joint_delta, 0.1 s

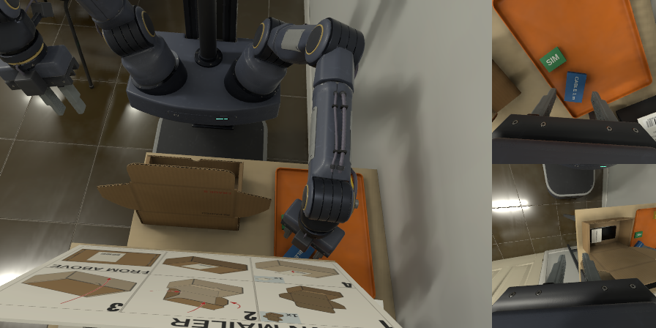R joints -11 14 2 66 -8 99 11, 451 -203 284, 5 23 -97, -1 97 23, 31. L joints 0 45 2 52 -22 84 -32, 610 264 76, -1 0 -100, 58 82 -1, 65. Torso joints 363. Base. Camera 896 110 890, -50 3 -87, -5 100 6

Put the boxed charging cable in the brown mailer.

R500500500500500501500500 L498523500467496507490500 B500500500
